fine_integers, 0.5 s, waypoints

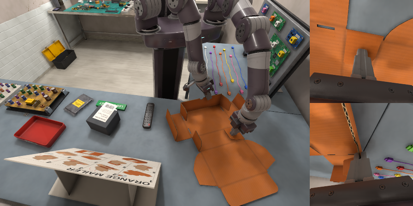R 360 75 76, 13 45 -88, -99 -4 -16, 2. L 571 118 23, -1 0 -100, 100 4 -1, 0. Base. Camera 837 -334 659, -65 14 -75, 23 97 -2
36012,7490,7596,-19729,18312,3009,242,57122,11776,2279,-21784,-22590,108,0,0,0,0

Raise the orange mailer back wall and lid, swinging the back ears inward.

37081,7673,7453,-20007,18749,3502,1266,57091,11728,1265,-21756,-22581,120,0,5,-15,-2
